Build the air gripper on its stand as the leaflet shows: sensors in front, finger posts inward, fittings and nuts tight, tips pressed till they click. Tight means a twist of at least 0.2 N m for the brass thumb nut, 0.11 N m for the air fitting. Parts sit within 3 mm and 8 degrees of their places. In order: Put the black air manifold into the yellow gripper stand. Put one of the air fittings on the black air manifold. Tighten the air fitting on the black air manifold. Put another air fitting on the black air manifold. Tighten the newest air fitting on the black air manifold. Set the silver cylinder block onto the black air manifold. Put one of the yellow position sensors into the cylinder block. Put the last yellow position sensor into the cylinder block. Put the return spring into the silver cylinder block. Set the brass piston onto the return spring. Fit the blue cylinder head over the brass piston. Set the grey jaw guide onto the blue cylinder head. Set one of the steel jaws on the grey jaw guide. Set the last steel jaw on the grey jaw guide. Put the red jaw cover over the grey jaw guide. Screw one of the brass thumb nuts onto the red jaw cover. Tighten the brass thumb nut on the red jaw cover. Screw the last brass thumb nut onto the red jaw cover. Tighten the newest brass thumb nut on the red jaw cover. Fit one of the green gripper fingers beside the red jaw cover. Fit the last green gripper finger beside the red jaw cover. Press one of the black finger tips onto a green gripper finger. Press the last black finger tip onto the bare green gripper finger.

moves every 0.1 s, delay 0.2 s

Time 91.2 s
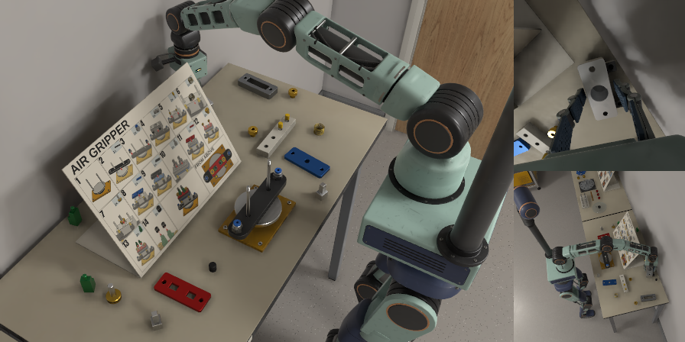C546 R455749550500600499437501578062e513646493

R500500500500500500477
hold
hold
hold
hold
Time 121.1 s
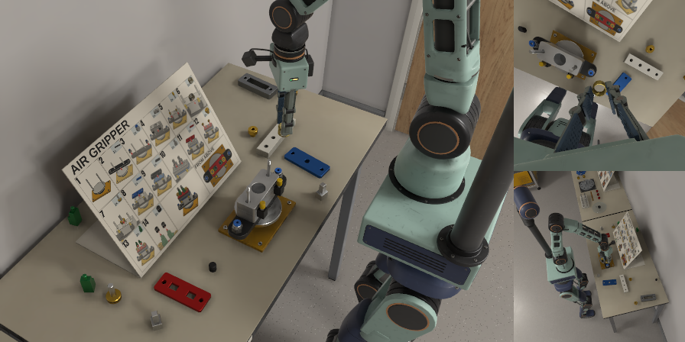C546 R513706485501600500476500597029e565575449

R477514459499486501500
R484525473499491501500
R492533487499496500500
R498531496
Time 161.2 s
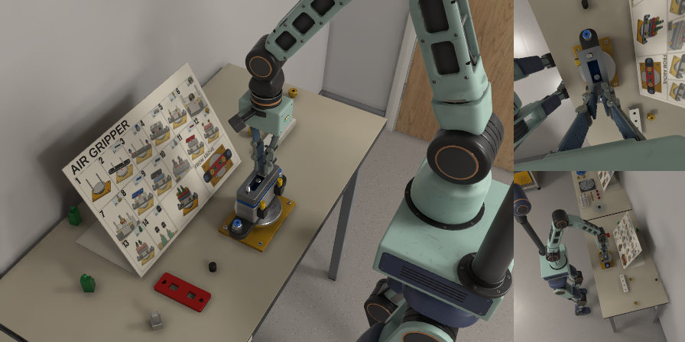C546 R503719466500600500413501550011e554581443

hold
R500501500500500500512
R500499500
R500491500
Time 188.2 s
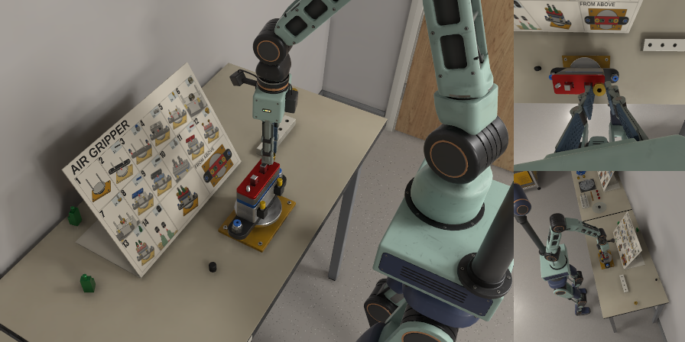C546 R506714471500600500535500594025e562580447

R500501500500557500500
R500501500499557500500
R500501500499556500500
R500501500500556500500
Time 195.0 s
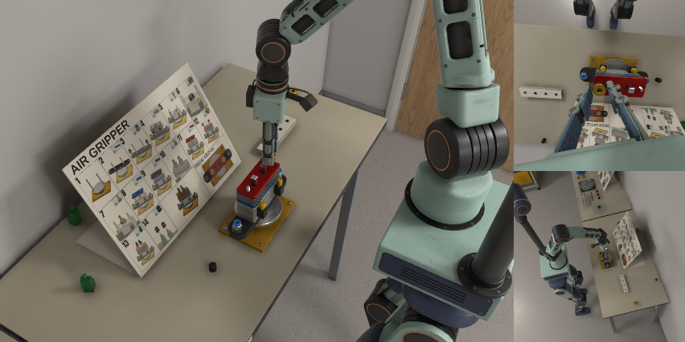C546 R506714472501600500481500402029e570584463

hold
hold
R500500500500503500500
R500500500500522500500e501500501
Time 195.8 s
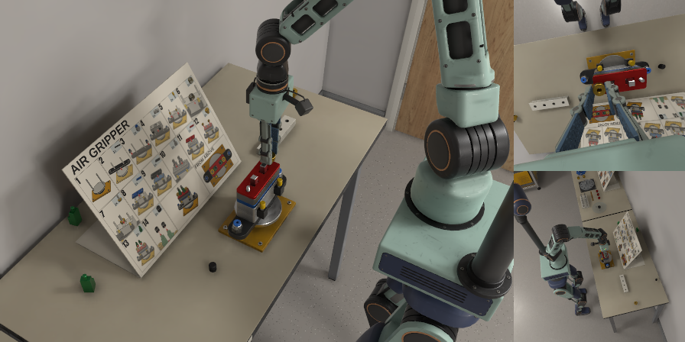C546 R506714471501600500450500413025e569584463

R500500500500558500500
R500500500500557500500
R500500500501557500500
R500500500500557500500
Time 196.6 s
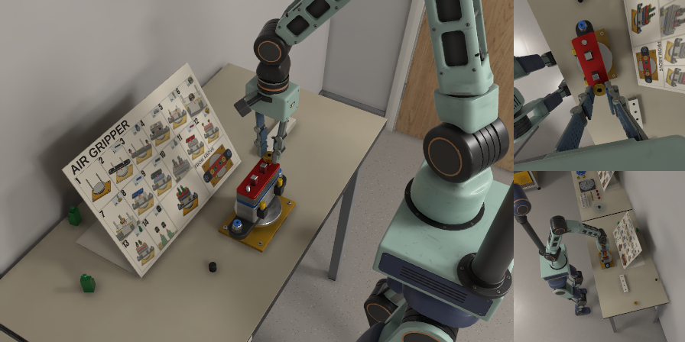C546 R506714471500600499422501563025e563581451

R500500500500557499500
R500500500500558499500
R500500500500557500500
R500500500500557500500
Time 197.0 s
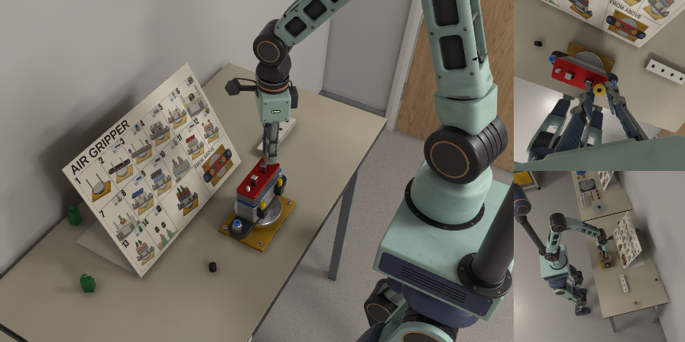C546 R506714471501600500498500600025e561580447

R500500500500556500500
R500500500500557500500
R500500500500558500500
R500500500500557500500
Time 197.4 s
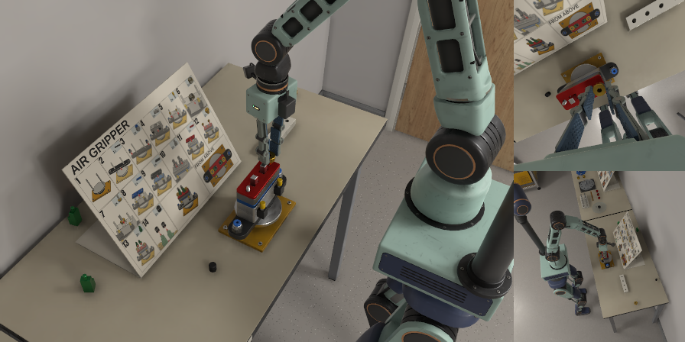C546 R506714471501600499574500567025e559580443

R500500500500557500500
R500500500500557500500
R500500500500557500500
R500500500500557500500
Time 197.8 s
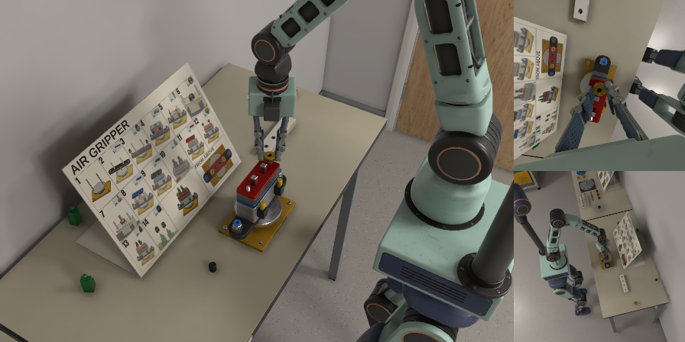C546 R506714471501600499597499476025e556580439

R500500500500557500500
R500500500500557499500
R500500500500556499500
R500500500500556500500
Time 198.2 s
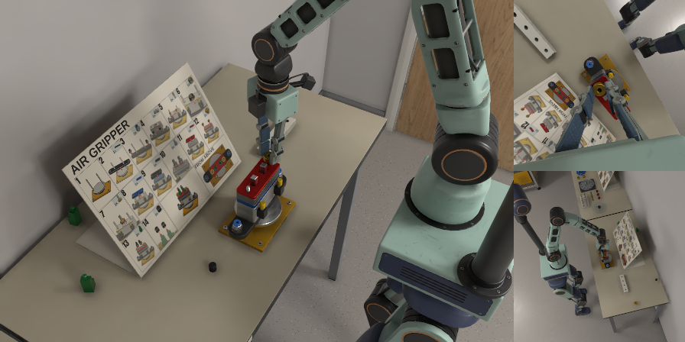C546 R506714471500600499554499416025e554580436

R500500500500556500500
R500500500500547500500
R500500500500536499500
R500500500500530499500e488504483
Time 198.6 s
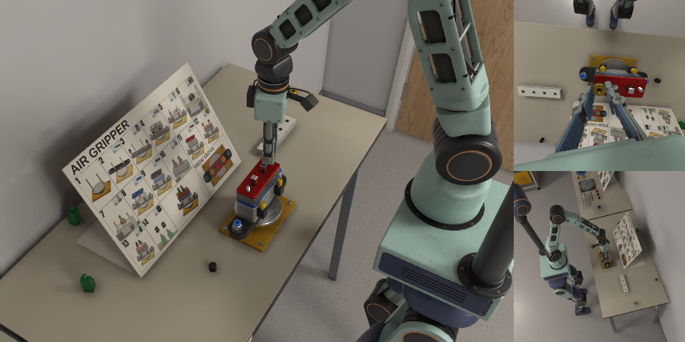C546 R506714471500600499472499404025e552581432

R500500500500527500500e481508471
R500500500501517500500
hold
hold
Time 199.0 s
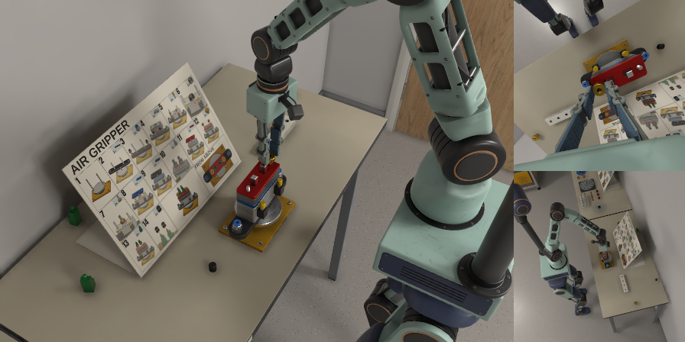C546 R506714471500600499430499429025e547583425

R500500500500499500510e497501497
R500500500500500500508e496502496
Re497502496
hold
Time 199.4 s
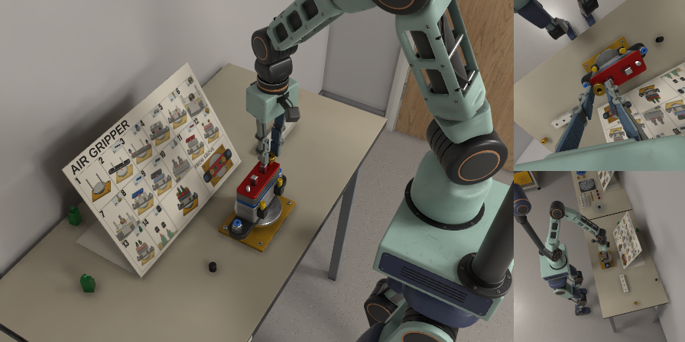C546 R506714471500600500427500432026e545583422

R500500500500495500500
R500499500500476500500
R500499500500455500500
R500499500500445500500
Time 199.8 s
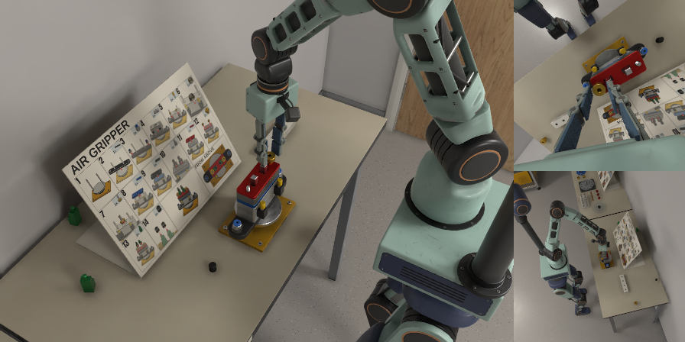C546 R506714471500600500428500430033e545584421

R500499500500443500500
R500500500500442500500
R500500500500443500500
R500500500500443500500
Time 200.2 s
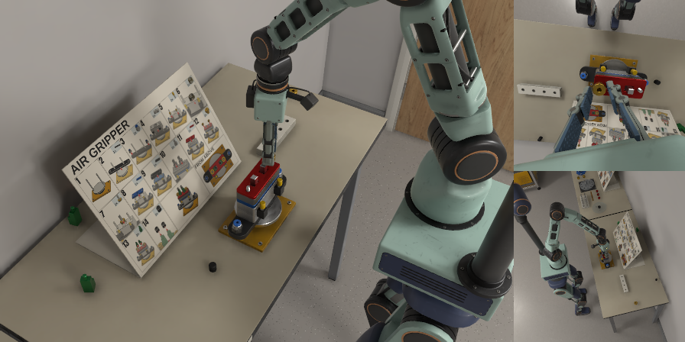C546 R506714471501600500496500400033e549582427

R500500500500443500500
R500500500500443500500
R500500500499443500500
R500500500499443500500
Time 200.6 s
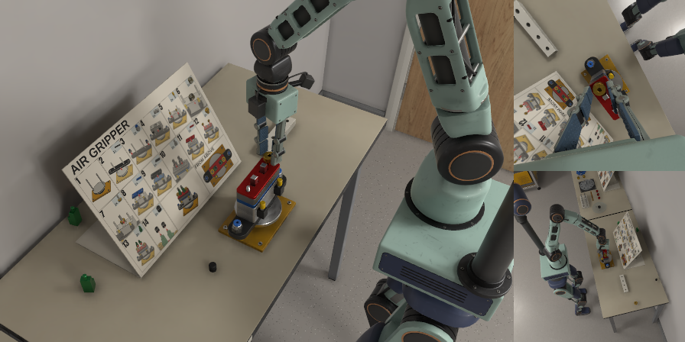C546 R506714471501600500573499432033e552581431

R500500501500443500500
R500500500500443500500
R500500500500443500500
R500500500500443500500
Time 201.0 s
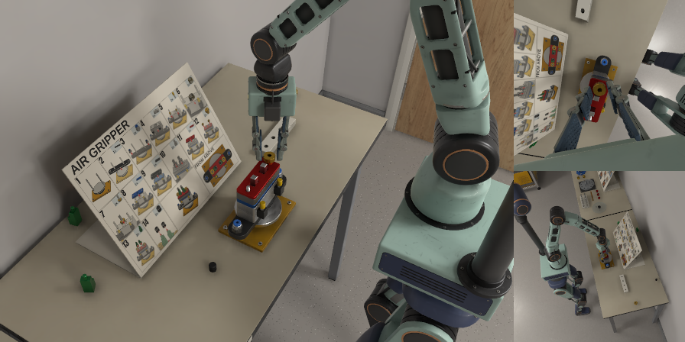C546 R506714472501600500599499511033e554580436

R500500500500443500500
R500500500500443500500
R501500500500443500500
R501500500499443500500
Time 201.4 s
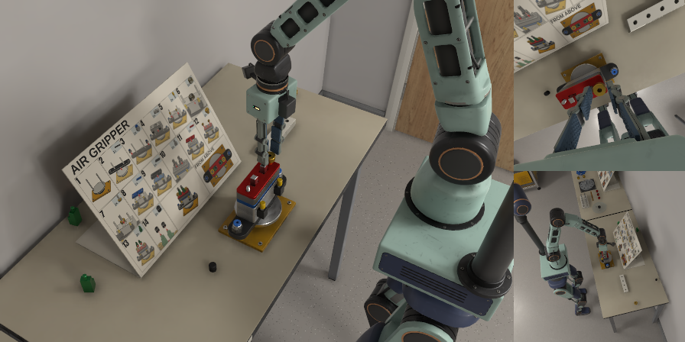C546 R506714471501600500556500583033e556580439

R500500500499443500500
R500500500500443500500
R500500500500443500500
R500500500500443500500
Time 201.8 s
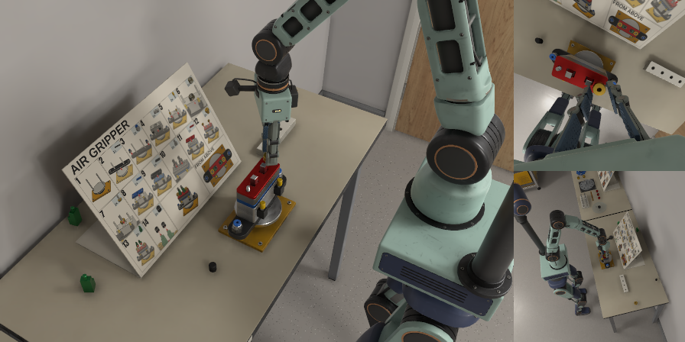C546 R506714472501600499463501593033e559580444

R500500500500443500500
R500500500500443500500
R500500500500443500500
R500500500500443501500
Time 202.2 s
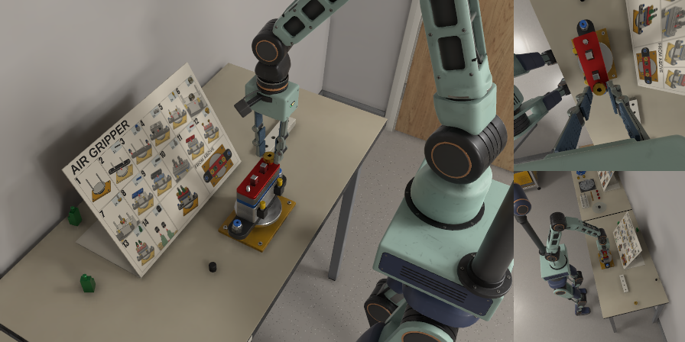C546 R506714471501600499409501542033e560580446

R500500500500443501500
R500500500500443500500
R500500500500445500500
R500500500500455500500
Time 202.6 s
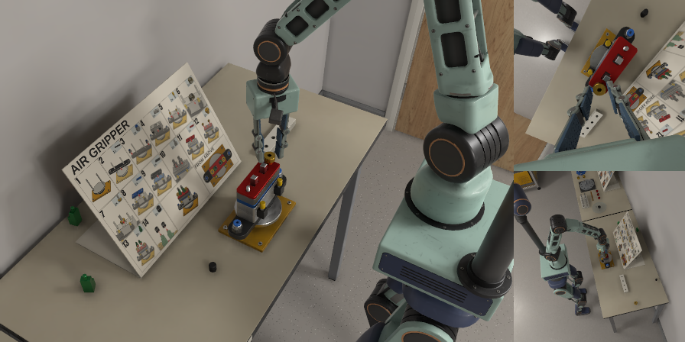C546 R506714471500600500409500458033e563580450

R500500500500466500500
R500500500500471500500e509505519
R500501500500474500500e516510534
R500500501500484500500
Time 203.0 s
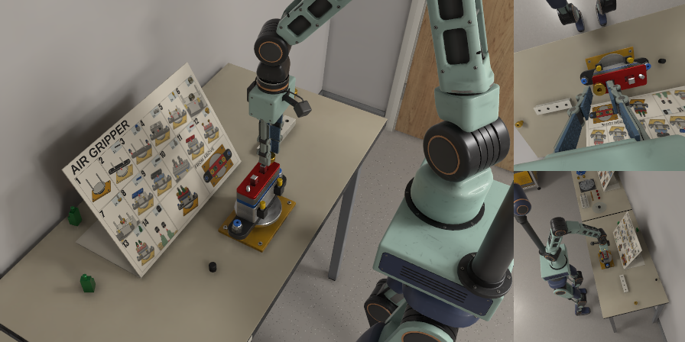C546 R506714471500600500457500410033e565581454

Re506504511
hold
hold
R501500500499500500483
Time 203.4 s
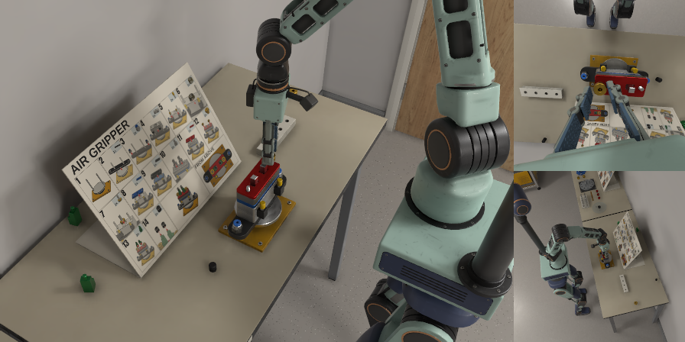C546 R506714471501600500481500402033e570584464

hold
R500500500500500500500
hold
hold
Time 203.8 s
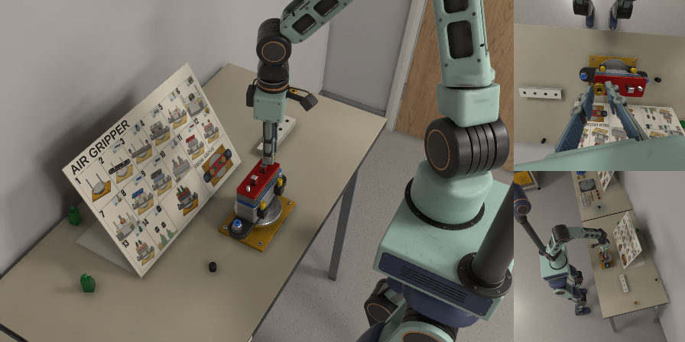C546 R506714471501600499481499402026e570584464

hold
R500500500500504500500
R500500500500524500500e500500499
R500500500500545500500
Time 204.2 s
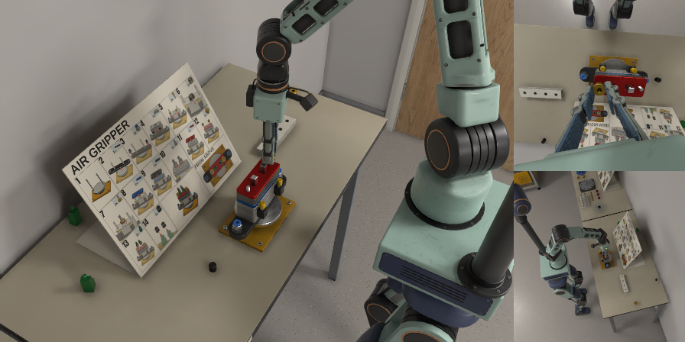C546 R506714471501600500481500402025e570584464

R500500500500555500500
R500500500500557500500
R500500500500557500500
R500500500500557499500
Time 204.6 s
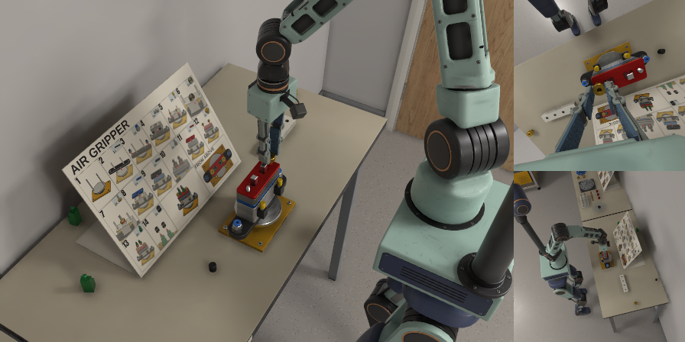C546 R506714471500600499431500427025e569583461

R500500500500557499500
R500500500501557499500
R500500500501557499500
R500500500500557500500
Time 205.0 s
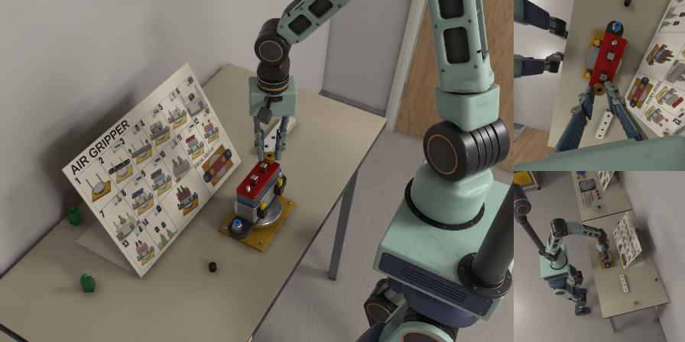C546 R506714471500600499400500505025e565581455

R500500500500557500500
R500500500500557500500
R500500500500557500500
R500500500500557500500
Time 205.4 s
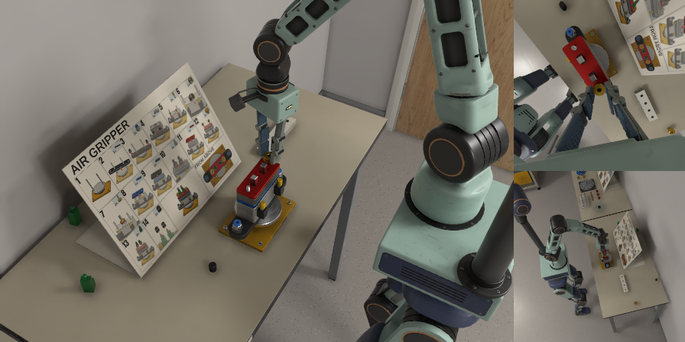C546 R506714471500600500439501580025e563580449

R500500500500557500500
R500500500500557500500
R500500500500557500500
R500500500500557500500
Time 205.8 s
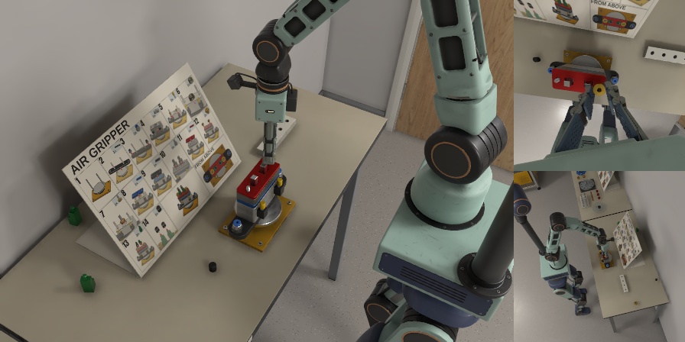C546 R506714471500600500522500598025e560580445

R500500500500557500500
R500500500500557500500
R500500500500556500500
R500500500500557500500
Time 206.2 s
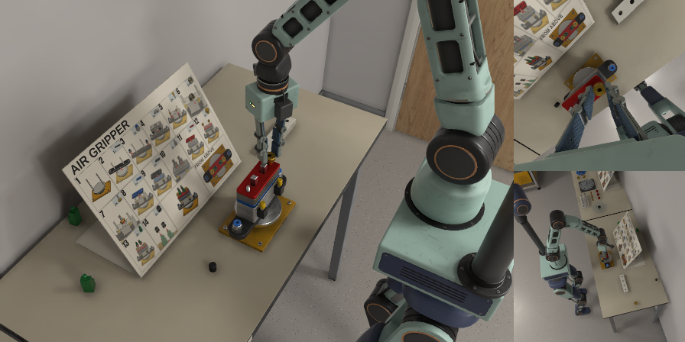C546 R506714471501600500593499537025e558580441

R500500500500558500500
R500500500500557500500
R500500500500557500500
R500500500500557500500
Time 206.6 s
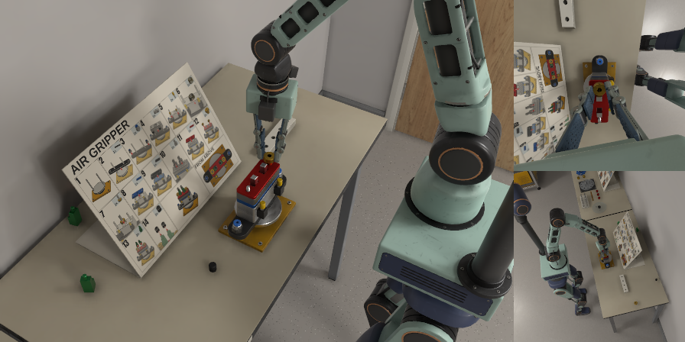C546 R506714471501600500593499464025e556580438

R500500500500557500500
R500500500500558500500
R500500500500558500500
R500500500500556500500
